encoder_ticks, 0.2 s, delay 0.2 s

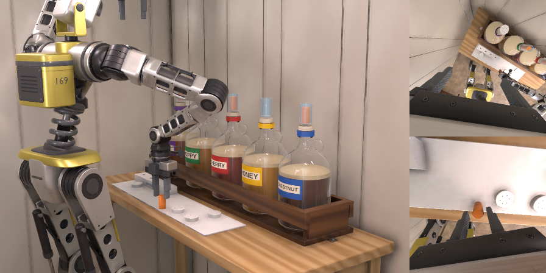R joints 59 55 -118 125 40 -62 88, 225 -208 57, 0 0 -100, 0 -100 0, 39. L joints 150 12 -127 57 -32 110 -145, 427 123 671, 0 0 -100, 0 -100 0, 110. Torso joints 462. Base. Camera -1051 -1481 589, 75 63 -18, 64 -77 -1
2721,2677,709,3472,2501,1340,3044,39,3759,2182,608,2694,1680,3301,403,110,462,0,0,2048

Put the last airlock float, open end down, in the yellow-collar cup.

2720,2677,709,3470,2500,1341,3043,14,3759,2181,608,2694,1680,3301,403,110,462,0,0,2048
